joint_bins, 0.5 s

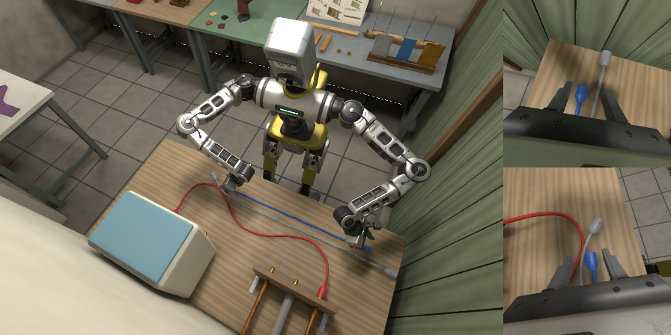R joints 93 26 -118 110 -98 101 -3, 365 -206 89, -3 -59 -80, -100 4 0, 55. L joints 63 66 -81 106 -135 103 -51, 404 446 89, 3 63 -78, 100 -4 0, 55. Torso joints 445. Base. Camera 807 225 1172, -44 -28 -86, -41 91 -8

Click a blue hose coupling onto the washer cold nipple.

120 127 125 123 122 122 131 90 121 126 125 123 124 120 133 113 128 128 128 128
